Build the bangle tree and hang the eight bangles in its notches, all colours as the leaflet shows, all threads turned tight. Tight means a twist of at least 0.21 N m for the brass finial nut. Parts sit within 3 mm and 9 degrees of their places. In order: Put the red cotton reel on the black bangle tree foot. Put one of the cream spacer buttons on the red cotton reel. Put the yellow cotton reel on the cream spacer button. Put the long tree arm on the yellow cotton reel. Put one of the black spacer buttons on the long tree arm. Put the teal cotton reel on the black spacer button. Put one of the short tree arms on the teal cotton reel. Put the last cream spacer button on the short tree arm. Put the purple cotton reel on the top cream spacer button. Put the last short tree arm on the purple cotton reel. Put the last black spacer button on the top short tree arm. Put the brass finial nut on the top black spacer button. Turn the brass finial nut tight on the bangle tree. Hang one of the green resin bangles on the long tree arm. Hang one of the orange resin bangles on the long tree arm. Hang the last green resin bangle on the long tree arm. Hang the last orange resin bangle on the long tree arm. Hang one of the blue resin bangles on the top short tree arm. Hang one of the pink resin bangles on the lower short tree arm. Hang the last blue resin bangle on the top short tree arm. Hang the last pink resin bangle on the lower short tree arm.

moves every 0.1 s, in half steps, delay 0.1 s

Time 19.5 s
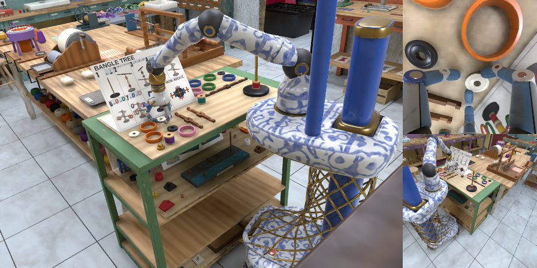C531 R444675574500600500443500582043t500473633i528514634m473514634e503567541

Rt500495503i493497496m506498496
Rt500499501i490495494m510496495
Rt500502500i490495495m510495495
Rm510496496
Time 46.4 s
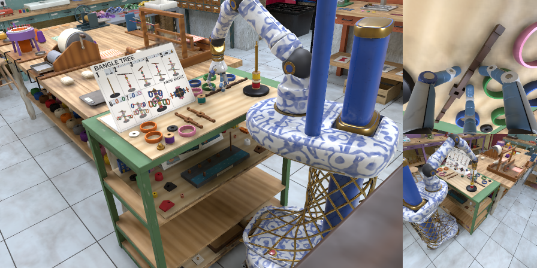C531 R510672648500600500435500576038t500474647i523513647m476514646e534559590

Rt500505500i496498500m504497500
Rt500505500i496498500m504497500
Rt500505500i496498500m504497500
Rt500505500i496497500m504498500
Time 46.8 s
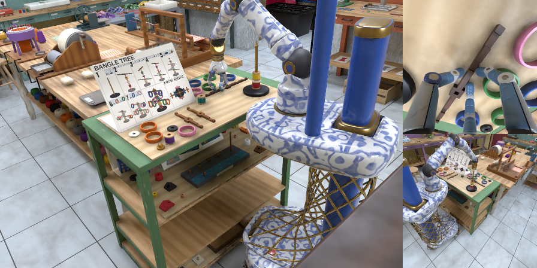C531 R510672648500600500435500576026t500480647i518511647m481511647e534559590

Rt500505500i496497500m504498500
Rt500505500i496497500m504498500
Rt500500499i499500500m504497500
Rt500504498i495497498m504497498
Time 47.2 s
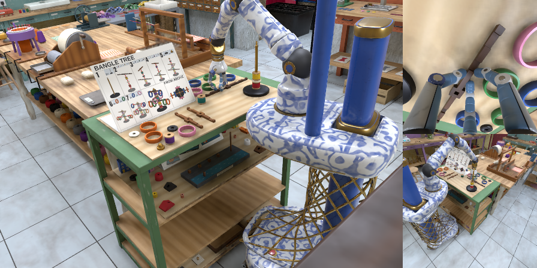C531 R510672648500600500435500576018t500484647i515509647m485509647e534558590

Rt500510495i489493493m510494494
Rt500515493i484489490m514491491
Rt500515492m512490491
Rt500516492i492490495m507491495
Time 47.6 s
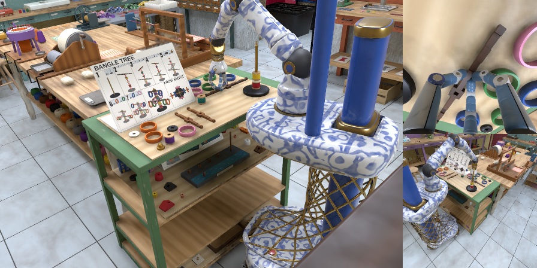C531 R510672648500600500435500576008t500485646i507508643m493508643e534559590

Ri495490496m505491496
Rt500515493i496489496m505490496
Ri496488495m504489495
hold
